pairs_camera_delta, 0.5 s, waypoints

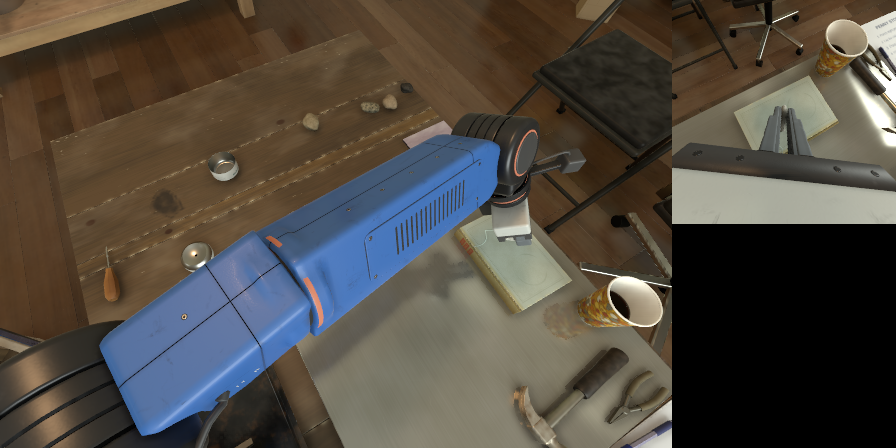R 355 21 616, 55 44 71, -16 89 -43, 11. Camera 652, 0 -44 -90

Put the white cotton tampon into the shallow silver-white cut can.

position x=-161 y=-118 z=+25 rotation rx=+0.6 ry=-5.4 rz=-15.2 grip=-3
